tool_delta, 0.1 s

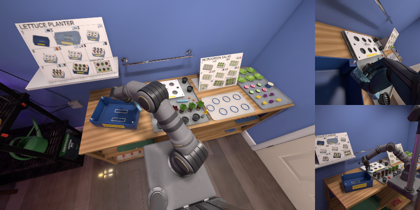R -154 634 456, -3 100 -3, 81 4 58, 15, tips 13 26 104, 20 53 105, 5 53 105. Base. Head -13 55. Camera 1522, 0 82 58, 100 0 0

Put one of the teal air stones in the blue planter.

R511461503501500478486t501517494i499490497m500492497 B500500500
